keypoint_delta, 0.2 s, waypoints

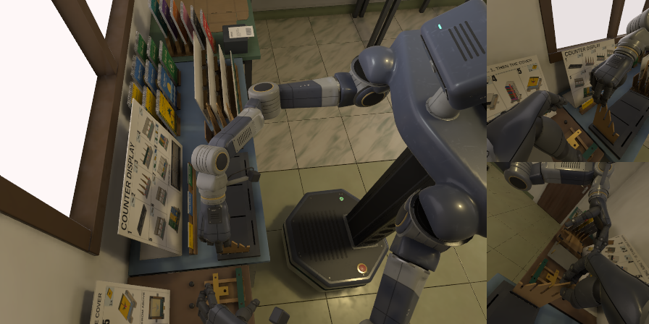R -67 785 203, -4 99 -13, 10 -13 -99, 0, tips 15 41 124, 23 54 125, 6 54 125, -10 41 58, -20 38 56. L -39 747 62, 7 82 56, 97 9 -24, 96, tips 15 12 123, 21 -106 124, 4 -106 125, -13 -107 122, -28 -104 102. Base. Camera 1750, -1 87 49, 100 1 0

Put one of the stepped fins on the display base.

R501505502499501498500500498t502517493i499493497m500492497r500500499l500500500 L500500500 B500500500
